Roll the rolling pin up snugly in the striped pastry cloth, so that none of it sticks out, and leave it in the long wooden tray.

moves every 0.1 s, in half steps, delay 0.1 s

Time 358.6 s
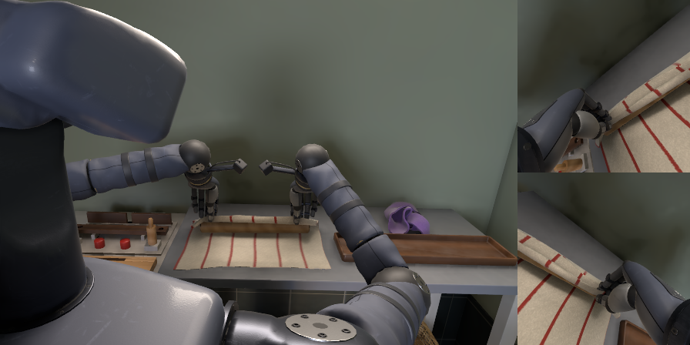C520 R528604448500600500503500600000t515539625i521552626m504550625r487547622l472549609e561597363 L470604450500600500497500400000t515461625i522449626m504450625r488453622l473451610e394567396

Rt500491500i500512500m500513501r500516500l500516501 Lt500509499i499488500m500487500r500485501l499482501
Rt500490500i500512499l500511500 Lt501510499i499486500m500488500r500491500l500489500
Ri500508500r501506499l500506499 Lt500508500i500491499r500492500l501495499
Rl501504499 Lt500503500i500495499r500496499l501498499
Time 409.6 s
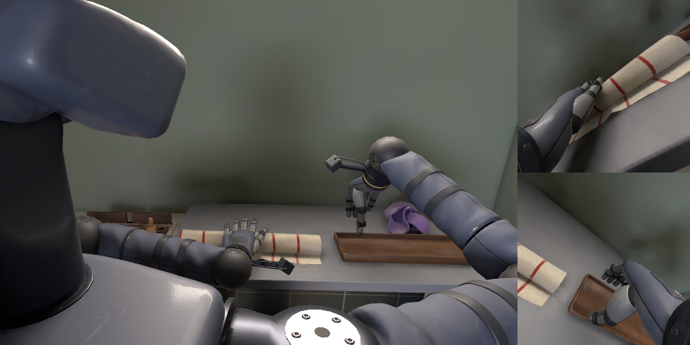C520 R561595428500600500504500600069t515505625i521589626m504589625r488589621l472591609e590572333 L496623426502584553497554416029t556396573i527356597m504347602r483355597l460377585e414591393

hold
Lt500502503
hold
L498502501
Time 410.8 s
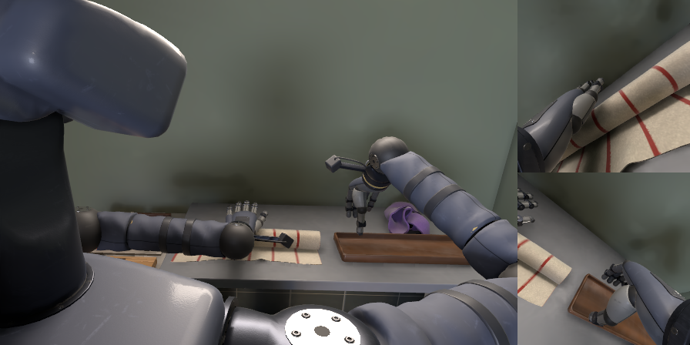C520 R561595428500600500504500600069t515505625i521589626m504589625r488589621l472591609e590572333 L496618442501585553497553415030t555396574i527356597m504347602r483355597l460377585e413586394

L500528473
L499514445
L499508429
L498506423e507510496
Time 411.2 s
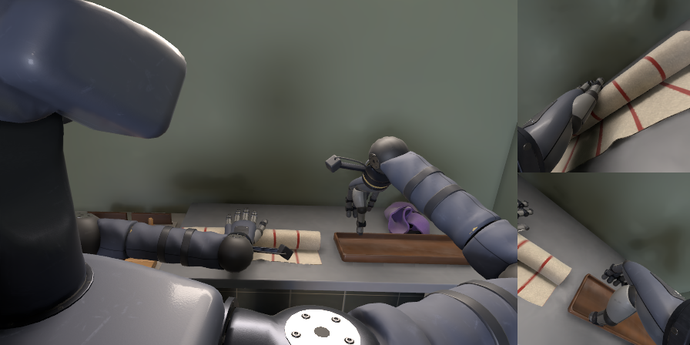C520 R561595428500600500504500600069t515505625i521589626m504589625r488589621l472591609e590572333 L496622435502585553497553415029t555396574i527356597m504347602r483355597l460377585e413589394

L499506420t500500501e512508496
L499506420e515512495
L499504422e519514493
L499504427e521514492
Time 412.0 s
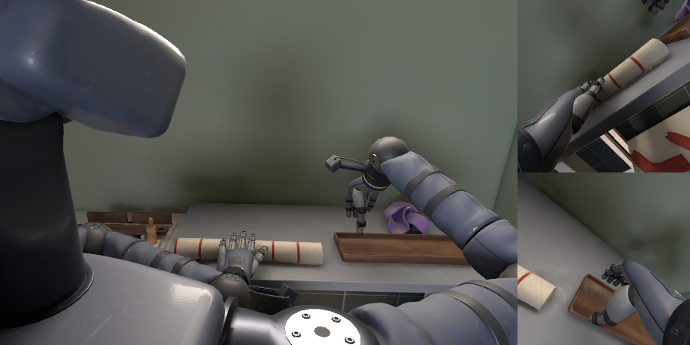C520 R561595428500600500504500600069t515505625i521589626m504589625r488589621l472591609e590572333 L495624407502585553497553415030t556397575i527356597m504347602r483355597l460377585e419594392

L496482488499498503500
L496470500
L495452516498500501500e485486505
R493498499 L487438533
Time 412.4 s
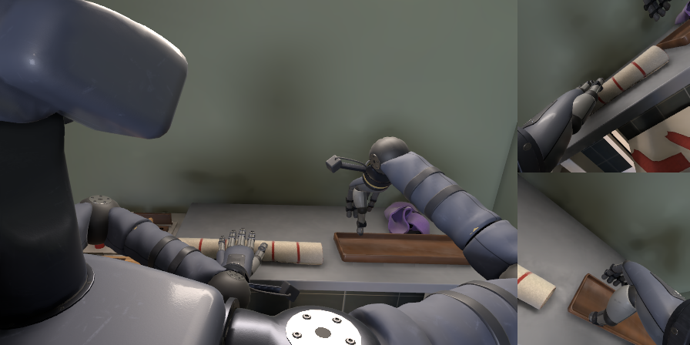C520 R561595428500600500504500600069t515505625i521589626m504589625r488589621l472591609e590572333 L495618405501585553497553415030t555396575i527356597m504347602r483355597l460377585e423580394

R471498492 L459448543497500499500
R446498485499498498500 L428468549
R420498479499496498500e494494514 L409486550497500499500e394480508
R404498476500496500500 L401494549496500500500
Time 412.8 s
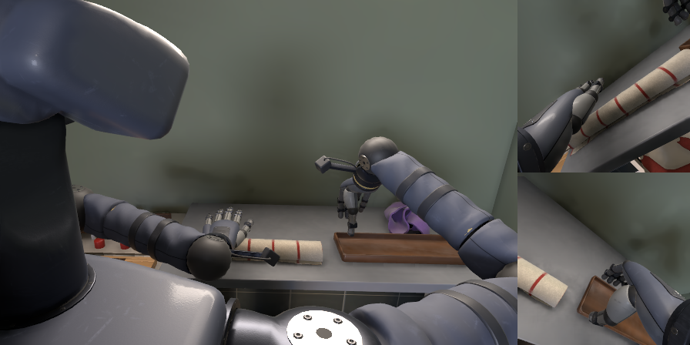C520 R553595426500600500503500600069t515505625i521589626m504589625r488589621l472591609e590573334 L484609414502586552497552414030t555396575i527356597m504347602r483355597l460377585e410576396

R401498471500496500500 L401498544496500500500
R401498471500496500500 L403500543496500500500e388490482
R402498473500496500500 L404500545e391488474
R400498474498496501500 L406500544496500500500
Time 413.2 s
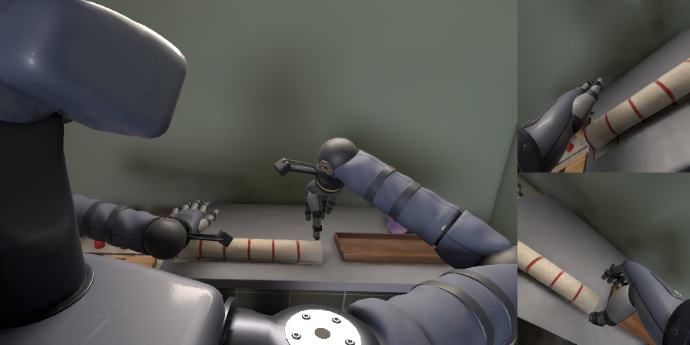C520 R534595421501600501500499600069t515505625i521589626m504589625r488589621l472591609e587572340 L466609423502587549497549413030t555396575i527356597m504347602r483355597l460377585e385573395

R400498474498496501500 L419500535
R401500471500496500500 L440500527
R404498472500496500500 L470500515
R407500475498496501500e453488554 L491500504
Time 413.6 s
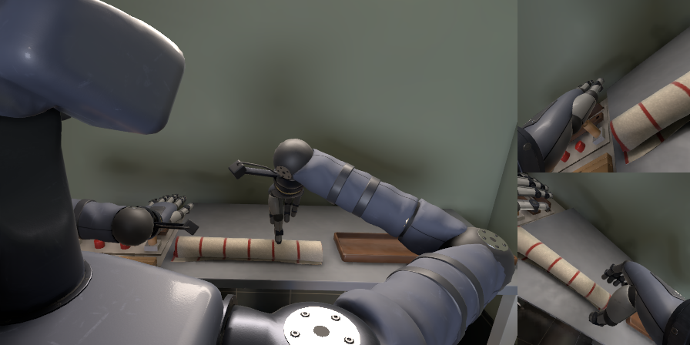C520 R510594415501600500497500600069t515505625i521589626m504589625r488589621l472591609e580571351 L448609432502588547497547412030t555396575i527356597m504347602r483355597l460377585e366572389

R428514480498496501500
R453524485
R477518494
hold
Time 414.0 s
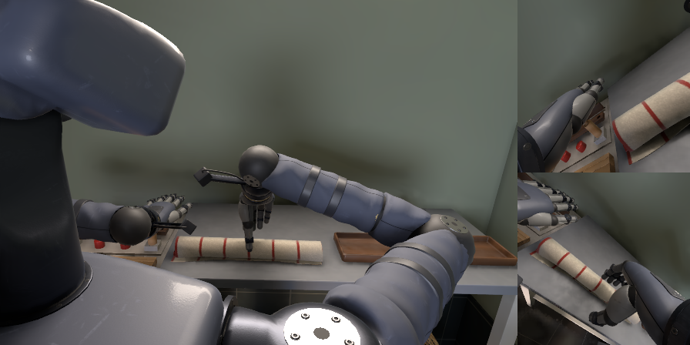C520 R497597411500600500495500600069t515505625i521589626m504589625r488589621l472591609e572571360 L448609432502588547497547412030t555396575i527356597m504347602r483355597l460377585e365572388

hold
hold
R526498507 L500500500498500501500
R554498515500502500500
R580498521 L500498500500500500500
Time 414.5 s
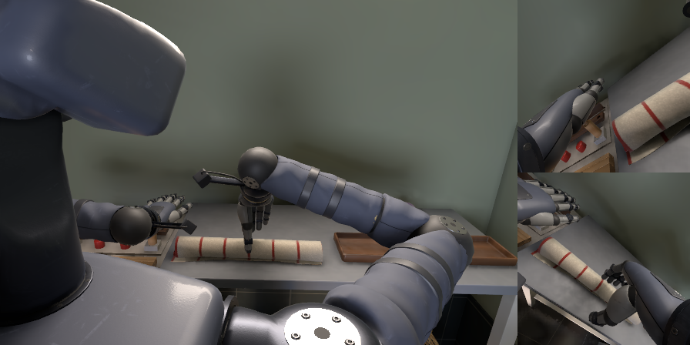C520 R497597412500600500495501600069t515505625i521589626m504589625r488589621l472591609e572571360 L448609432501588547497547412030t555396575i527356597m504347602r483355597l460377585e365572388

R592496524500504500500 L504500500
R597494525 L529502504
R596496526502504499500 L557502507502500499500
R598498527 L582504513504500500500
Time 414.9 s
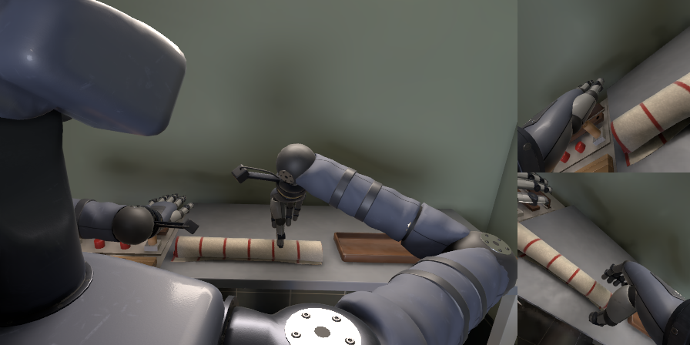C520 R516597416500600499497501600069t515505625i521589626m504589625r488589621l472591609e581572349 L450609432502588547497547412030t555396575i527356597m504347602r483355597l460377585e367572389

R598498527500504500500 L597504515504500500500
R597496525500504500500e524494459 L602504517504500500500e603508527
R596496526500504500500e520492463 L601504515504500500500e602500521
R596494526500504500500 L601504515504500500500e600504513
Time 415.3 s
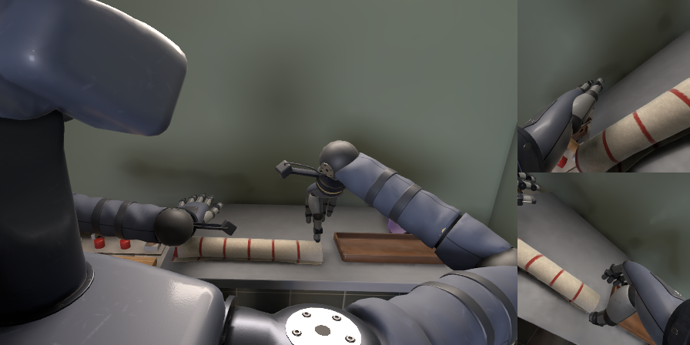C520 R537596422500600499500501600069t515505625i521589626m504589625r488589621l472591609e587572339 L470610435502587549497549413030t555396575i527356597m504347602r483355597l460377585e387575395

R593494525502504499500 L598506514506500499500e597506506
R578496522502504499500 L587514513
R559498515 L570522510504500500500
R529498508500502500500 L541534506
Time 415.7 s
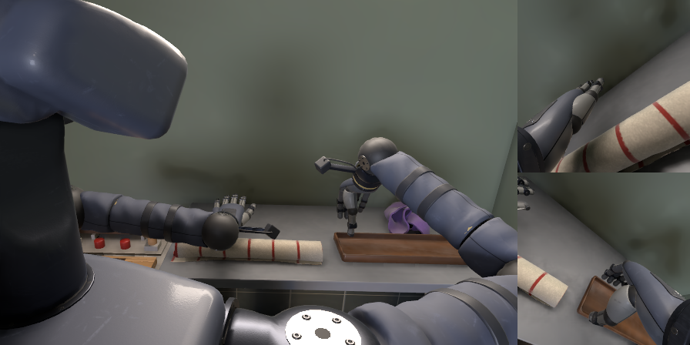C520 R557595427500600500503500600069t515505625i521589626m504589625r488589621l472591609e590572334 L490612438501586552497552415030t555396575i527356597m504347602r483355597l460377585e408576396

R508498503 L516544501
L502542490
L499536476e501516497
L499520458e504508498
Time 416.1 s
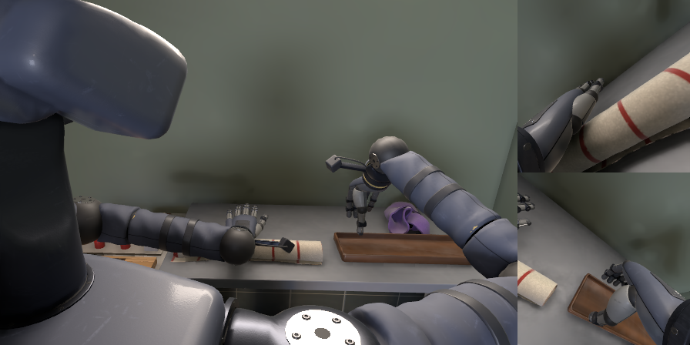C520 R561595428500600500504500600069t515505625i521589626m504589625r488589621l472591609e590572333 L496620438501585553497553415030t555396575i527356597m504347602r483355597l460377585e414582395

L498512443e504508498
L498514436e505512497
L498514436e512510496
L498514443
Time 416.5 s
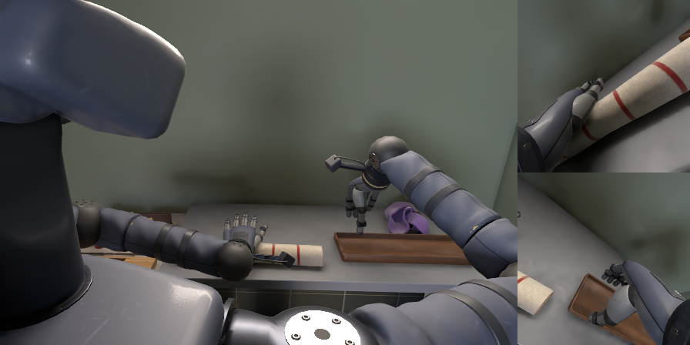C520 R561595428500600500504500600069t515505625i521589626m504589625r488589621l472591609e590572333 L496621427502585553498553415030t555396574i527356597m504347602r483355597l460377585e415583395

L498512450t501500500
L497512459
L498510465
L497510468t499500500
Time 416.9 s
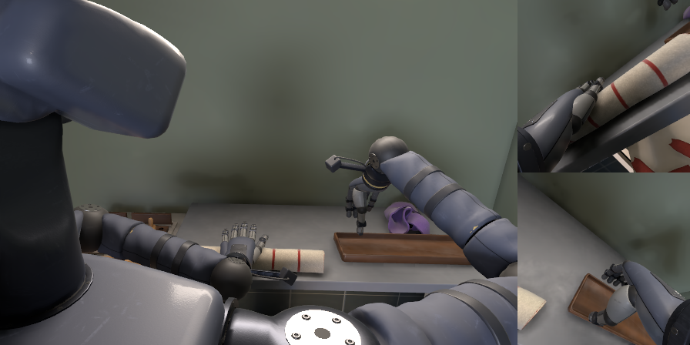C520 R561595428500600500504500600069t515505625i521589626m504589625r488589621l472591609e590572333 L496622417502585553498553415029t556396574i527356597m504347602r483355597l460377585e418585394

L497508470t499500501
L496508482
hold
Lt499501502
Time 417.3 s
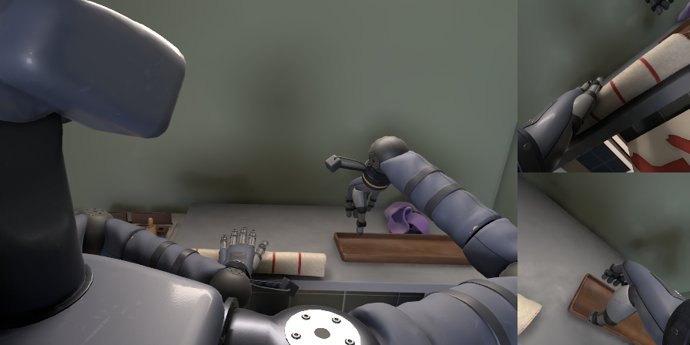C520 R561595428500600500504500600069t515505625i521589626m504589625r488589621l472591609e590572333 L496622410502585553498553415029t557396573i527356597m504347602r483355597l460377585e419587393

Lt500501502
Lt499501503
hold
Lt498501503
R499502503 Lt498501503
Lt498501503
Lt498501503
hold
R498500501
L496506502
L496500502
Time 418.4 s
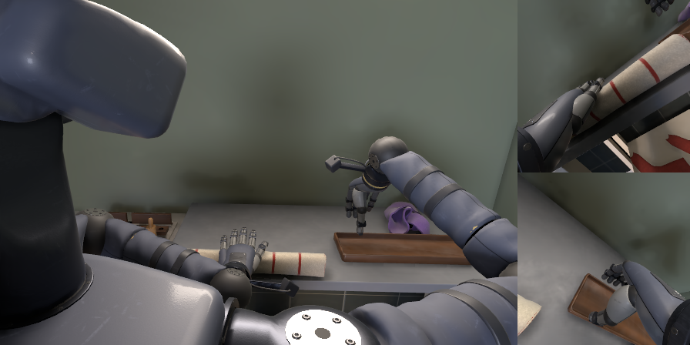C520 R561595428500600500504500600069t515505625i521589626m504589625r488589621l472591609e590572333 L496622410502585553498553415029t556396574i527356597m504347602r483355597l460377585e420587393

L496494502
L498488501e497488504
L498476501e500478504
L500464500t500499499
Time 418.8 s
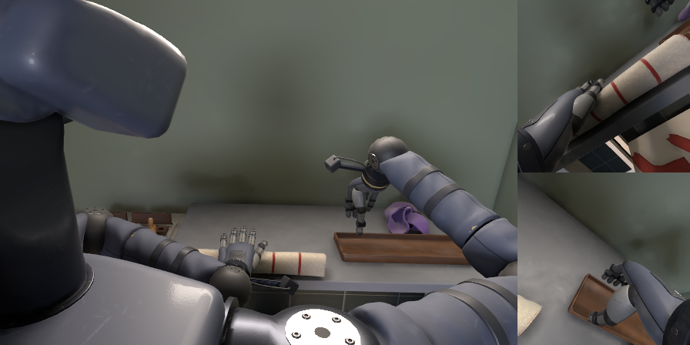C520 R561595428500600500504500600069t515505625i521589626m504589625r488589621l472591609e590572333 L495621410501585553497553415030t555397577i527356597m504347602r483355597l460377585e419586394

L493454504t501499498
L479440508t502499498
R485500496 L456450519497500499500
R458498487500498500500 L431474532t502500499e419482511
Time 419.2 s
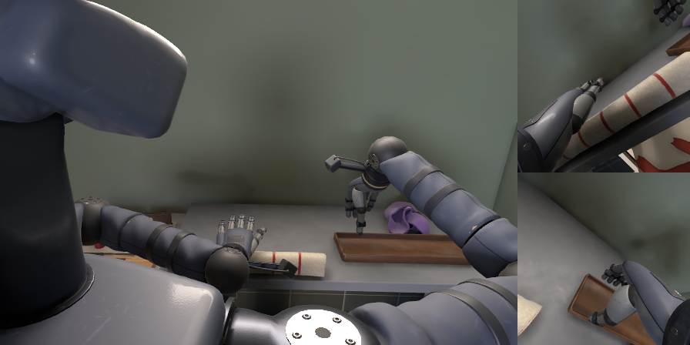C520 R561595428500600500504500600069t515505625i521589626m504589625r488589621l472591609e590572333 L493611411501585553497553415030t556396575i527356597m504347602r483355597l460377585e417580395

R430498481500496500500 L412496539496500500500t499500500e401486507
R412498475500496500500 L406502540496500500500t499500500e393490500
R404498472500496500500 L409502541496500500500t501500500e395492491
R403498470500496500500 L410502540t499500500e396492484
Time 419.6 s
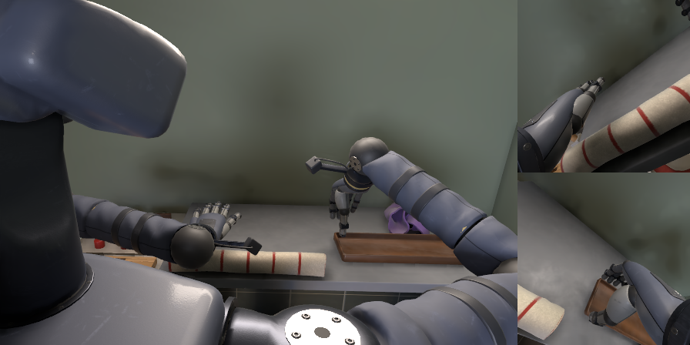C520 R548595425500600500501500600069t515505625i521589626m504589625r488589621l472591609e589572336 L477608419502586550497550414030t557397574i527356597m504347602r483355597l460377585e398577396

R401498471500496500500 L410502540496500500500t499499500e393490477
R402498473500496500500 L409502541
R402498473498494501500 L418502536497500499500
R401498471 L435502527498500501500
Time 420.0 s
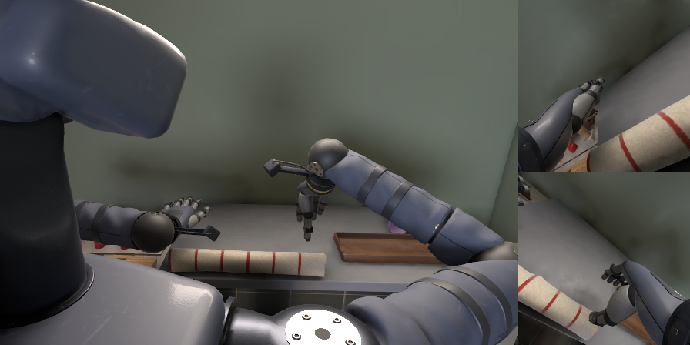C520 R526595419500600501499499600069t515505625i521589626m504589625r488589621l472591609e585571343 L457609428502588548497548412029t556396574i527356597m504347602r483355597l460377585e375575392

R403498470500496500500 L459500516498500501500
R404500472500496500500e454488556 L483500506
R417508476500496500500 L496500502
R439520481498496501500
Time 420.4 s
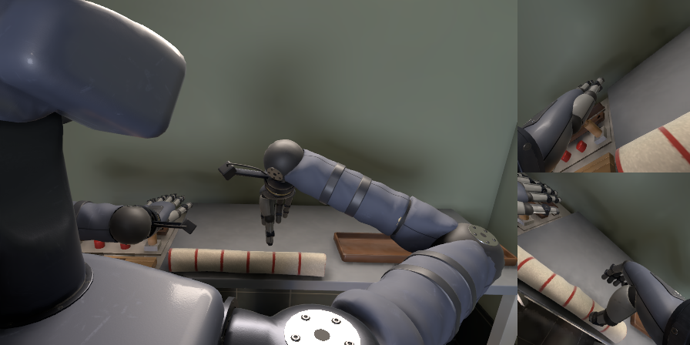C520 R505594413500600500495500600069t515505625i521589626m504589625r488589621l472591609e576570355 L448609432502588547497547412029t556396574i527356597m504347602r483355597l460377585e365575388

R465522488498498501500
hold
hold
hold
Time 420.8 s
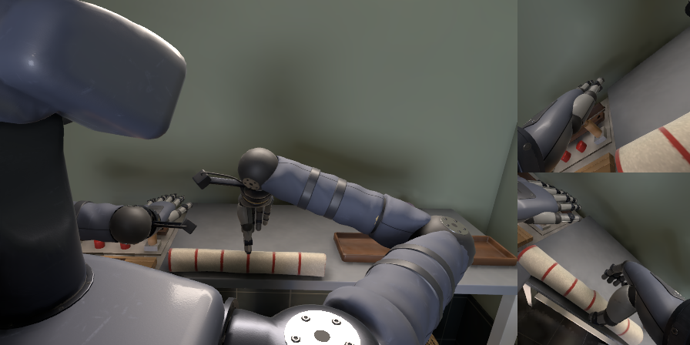C520 R496598410500600500494500600069t515505625i521589626m504589625r488589621l472591609e572571360 L448609432502588547497547412029t556396574i527356597m504347602r483355597l460377585e365575388

R500500500
R500514500
R499538498
R498554496500502500500
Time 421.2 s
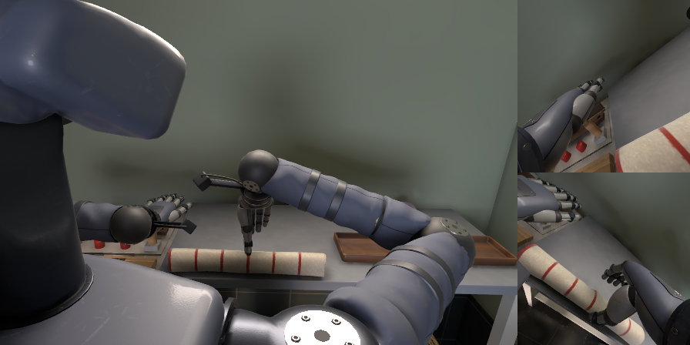C520 R496600410500600500494500600069t515505625i521589626m504589625r488589621l472591609e572572360 L448609432502588547497547412029t556396574i527356597m504347602r483355597l460377585e365575388

R498558496
R496552497
R499538498
R500522500
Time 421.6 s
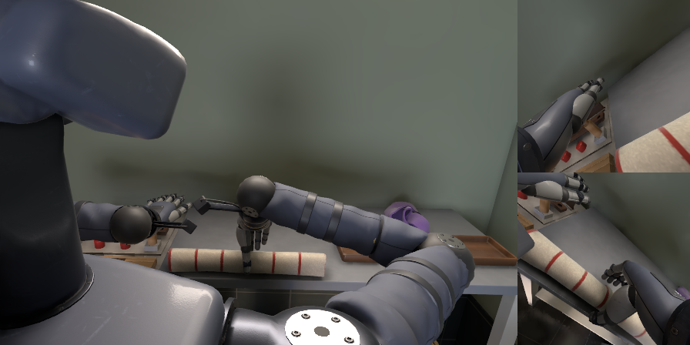C520 R496610410500600500495500600069t515505625i521589626m504589625r488589621l472591609e572578359 L448609432502588547497547412029t556396574i527356597m504347602r483355597l460377585e365575388

R500510500
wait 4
R500498500
hold
hold
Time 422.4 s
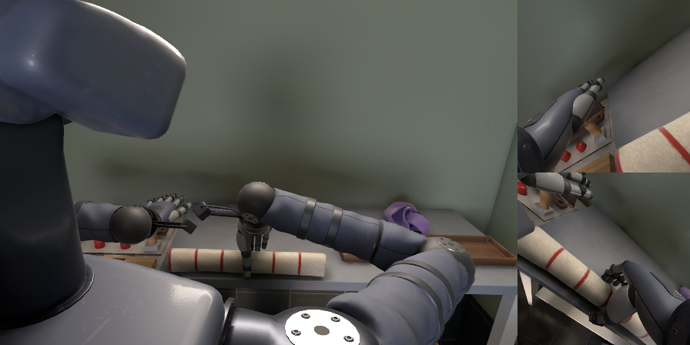C520 R496613410500600500495500600069t515505625i521589626m504589625r488589621l472591609e572579359 L448609432502588547497547412029t556396574i527356597m504347602r483355597l460377585e365575388

hold
Rt500506500i500494500m500492500r500491500l500492501
Rt500510500i500490500m500488500r500488500l500488501
Rt500510500m500488500r500488500l500489500
Rt500509500i500490500m500488500r500488500l500491499
Rt500509500i500487500m500488500r500489500l500490500
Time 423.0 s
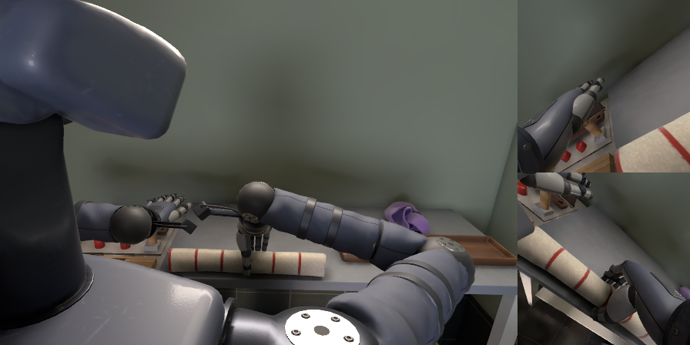C520 R496613410500600500495500600051t515513625i521581626m504578626r488578621l472579610e572579359 L448609432502588547497547412029t556396574i527356597m504347602r483355597l460377585e365575388

Rt500509500i500488500m500494500r500495500l500496500
Rt500510499m500495499r500496500l500495500
R501500497t501509498i500494498r500493500l500493500
Rt501518496i499489497m500492498r500492500l500492500
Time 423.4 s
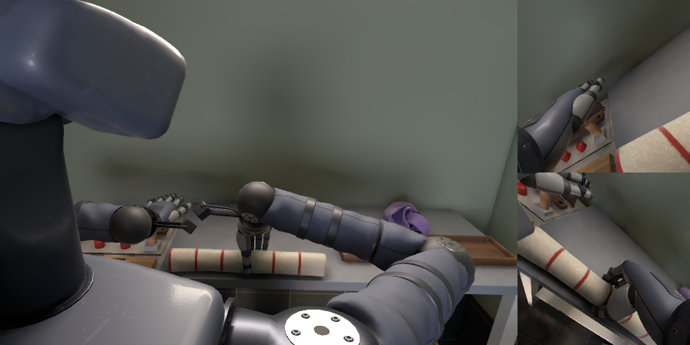C520 R496613410500600500495500600039t515517625i521571627m504570626r488570622l472571609e572579359 L448609432502588547497547412029t556396574i527356597m504347602r483355597l460377585e365575388

Rt502525494i499485496m500491497
R500486500r500495498
R500462500r501495498e500474504
R501440502m501493498 Le503494501
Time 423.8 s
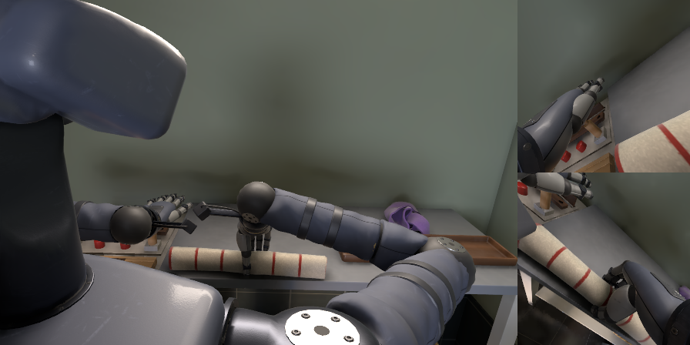C520 R496612410500600500495500600038t517516625i521570626m503568625r487566622l472564610e573579359 L448609432501588547497547412029t556396574i527356597m504347602r483355597l460377585e365575388

R503430501r501496499
R512436501
R527450505
R529470505r500496499
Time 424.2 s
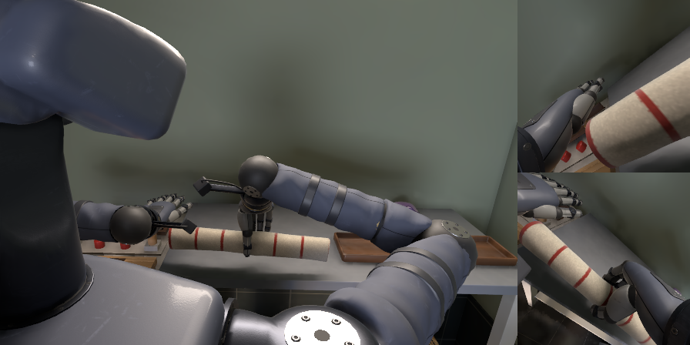C520 R497600410500600500495500600038t517516625i521570626m504568626r488566622l472564609e573572359 L448609432501588547497547412029t556396574i527356597m504347602r483355597l460377585e365575388

hold
R503498501
hold
hold
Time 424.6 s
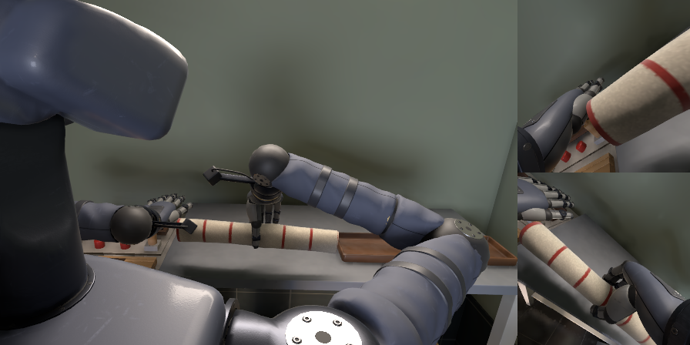C520 R501596411500600500495500600038t517516625i521570626m504568626r487566622l472564609e575570357 L448609432501588547497547412029t556396574i527356597m504347602r483355597l460377585e365575388

hold
hold
hold
hold
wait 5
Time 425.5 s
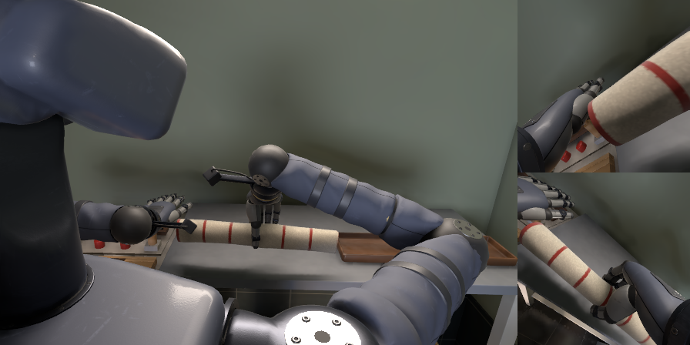C520 R501596411500600500495500600038t517516625i521570626m504568626r487566622l472564609e574571357 L448609432501588547497547412029t556396574i527356597m504347602r483355597l460377585e365575388

hold
hold
hold
hold
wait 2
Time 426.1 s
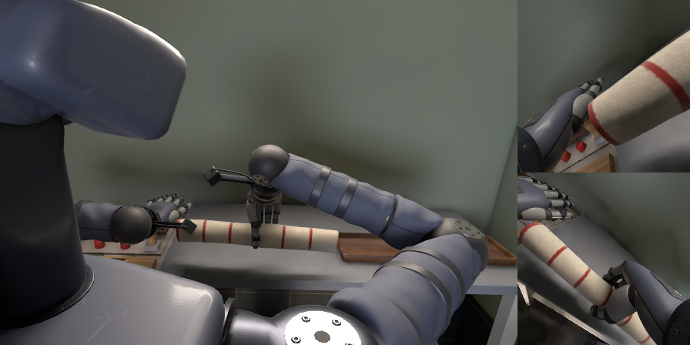C520 R501596411500600500495500600038t517516625i521570626m504568626r487566622l472564609e574570357 L448609432501588547497547412029t556396574i527356597m504347602r483355597l460377585e365575388

hold
hold
hold
hold
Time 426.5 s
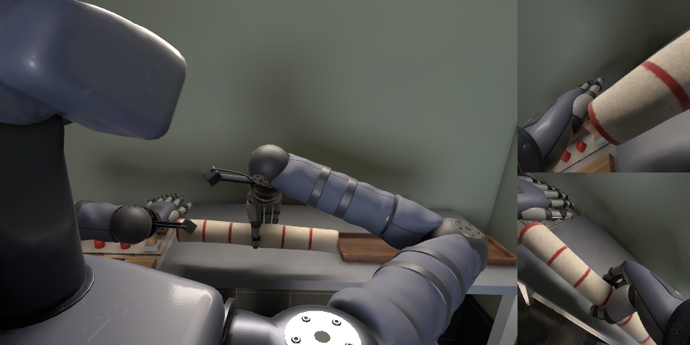C520 R501596411500600500495500600038t517516625i521570626m504568626r487566622l472564609e574570357 L448609432501588547497547412029t556396574i527356597m504347602r483355597l460377585e365575388

hold
hold
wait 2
R504498500
R530498503
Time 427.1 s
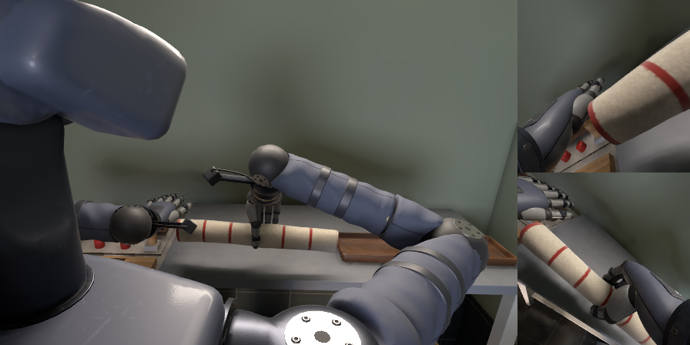C520 R501596411500600500495500600038t517516625i521570626m504568626r487566622l472564609e574570357 L448609432501588547497547412029t556396574i527356597m504347602r483355597l460377585e365575388

R559498507
R585498509500498500500
R599500511
R605502515500498500500
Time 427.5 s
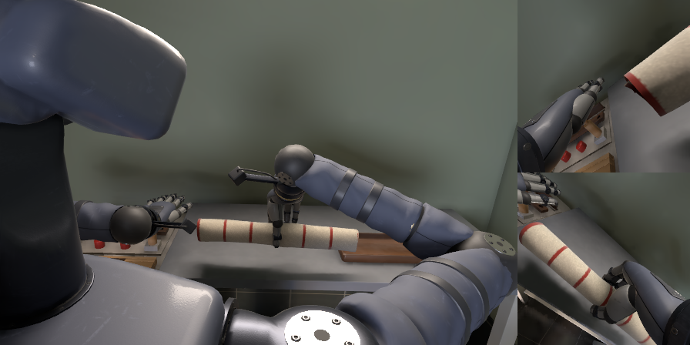C520 R515596412500600500494500600038t517516625i521570626m504568626r487566622l472564609e581572349 L448609432502588547497547412029t556396574i527356597m504347602r483355597l460377585e365575388

R605502515500498500500e542498428
R603500514500498500500
R605498513502498499500
R605500513502496499500
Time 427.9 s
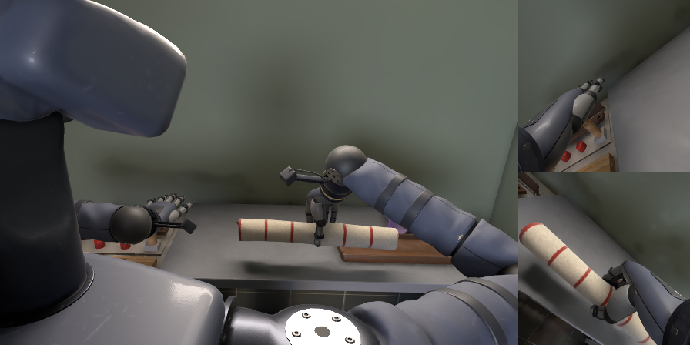C520 R537597415500600500492500600038t517516625i521570626m504568626r487566622l472564609e590572334 L448609432502588547497547412029t556396574i527356597m504347602r483355597l460377585e365574388

R605500513
R603498514500498500500
R603498514
R605500513500498500500
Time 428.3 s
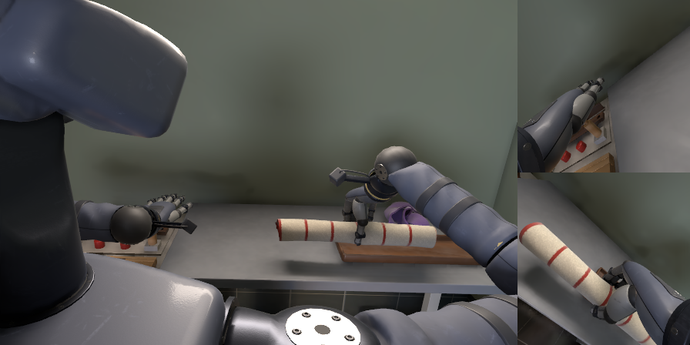C520 R560597418500600500490500599038t517516625i521570626m504568626r487566622l472564609e593572324 L448609432502588547497547412029t556396574i527356597m504347602r483355597l460377585e365575388

R605500513
R605500513500498500500
R603500514e500494504
R603498514501498497500e498492510
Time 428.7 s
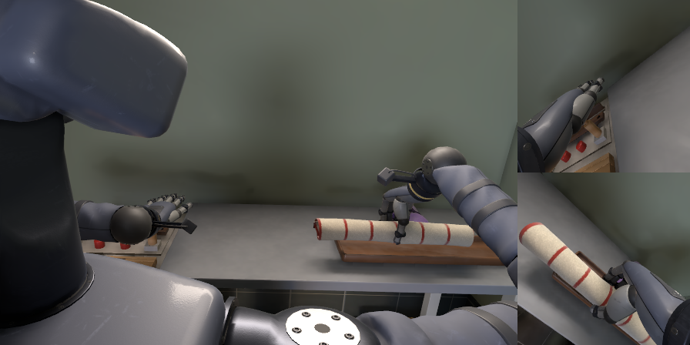C520 R583598420499600500488500599038t517516625i521570626m504568626r487566622l472564609e594573321 L448609432501588547497547412029t556396574i527356597m504347602r483355597l460377585e365575388

R598498514501496497500
R583498510
R564498508
R533498504
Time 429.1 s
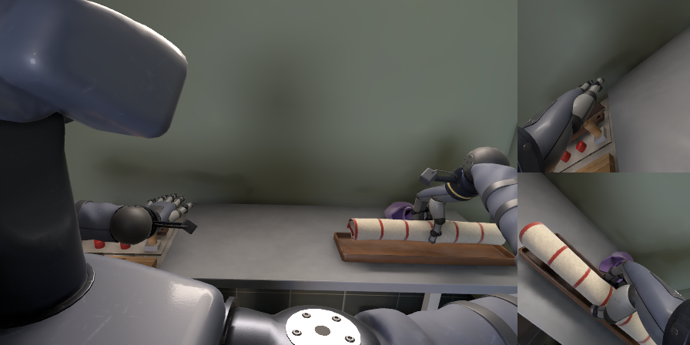C520 R603598423500600500486500599038t517516625i521570626m504568626r487566622l472564609e593572324 L448609432501588547497547412029t556396574i527356597m504347602r483355597l460377585e365575388

R509498500
hold
hold
hold
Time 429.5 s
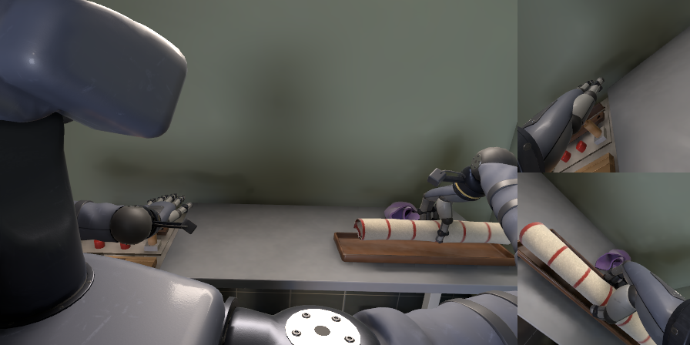C520 R606598423500600500486500599038t517516625i521570626m504568626r487566622l472564609e593572326 L448609432501588547497547412029t556396574i527356597m504347602r483355597l460377585e365575388

hold
hold
hold
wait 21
R498518505500498500500
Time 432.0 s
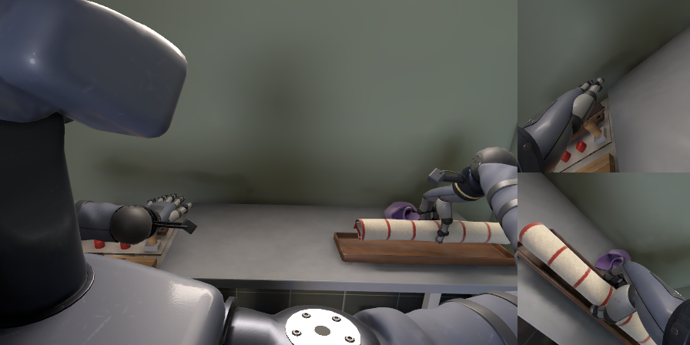C520 R606598423500600500487500599038t517516625i521570626m504568626r487566622l472564609e593572326 L448609432501588547497547412029t556396574i527356597m504347602r483355597l460377585e365575388

R499538512500496500500
R500542518
R500534522
R498528523
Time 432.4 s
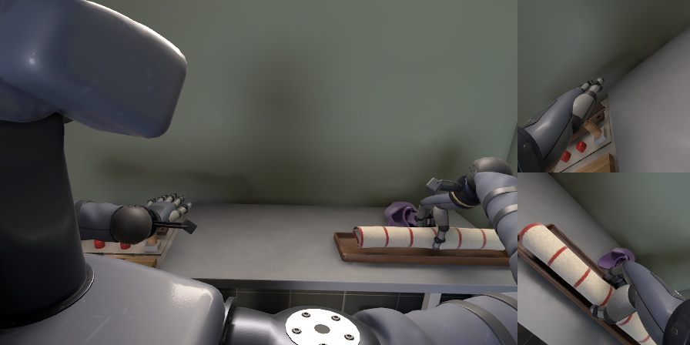C520 R606605425500600500485500599038t517516625i521570626m504568626r487566622l472564609e592574327 L448609432501588547497547412029t556396574i527356597m504347602r483355597l460377585e365575388

R498522523
R499520516
R498518510
R499510503
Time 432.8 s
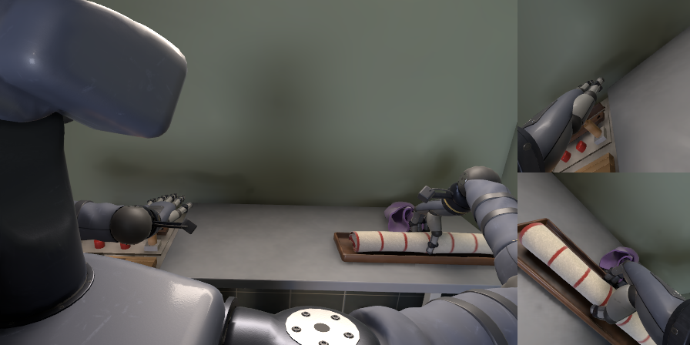C520 R606611430500600500485500599038t517516625i521570626m504568626r487566622l472564609e590576332 L448609432501588547497547412029t556396574i527356597m504347602r483355597l460377585e365575388

hold
hold
hold
hold
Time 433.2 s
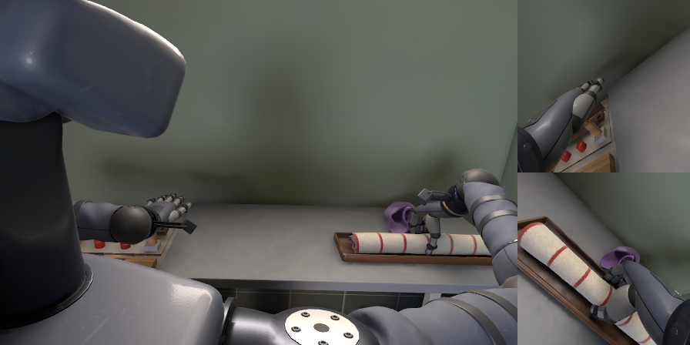C520 R606612430500600500485500599038t517516625i521570626m504568626r487566622l472564609e590576332 L448609432502588547497547412029t556396574i527356597m504347602r483355597l460377585e365575388

hold
R500504500
Rt499521496i500490497m500496498r500499499l500503500
Rt498509498i500501499m500505499r500508500l500511501
Rt498497500i500511500m500513500r500515500l500514500
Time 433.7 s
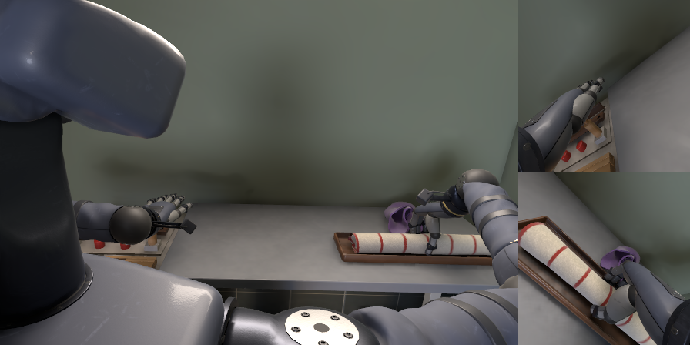C520 R606612430501600500485500599038t517516625i521570626m504568625r487567622l472566610e590576332 L448609432502588547497547412029t556396574i527356597m504347602r483355597l460377585e365575388

Rt498493500i500512500m500514500r500516500l500517500
Rt498490500i501511500m500510500l500512499
Rt499495500i500504500
Ri500501500
